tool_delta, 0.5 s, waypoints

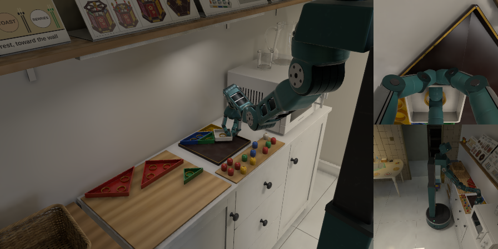R 191 733 1271, -8 100 -2, -47 -6 -88, 0, tips 0 -6 151, 6 3 151, -10 6 152. Base. Camera 1568, -2 47 88, 100 4 0

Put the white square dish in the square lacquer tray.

R499500510500500500518t500519488i476486481m526485481 B500500500
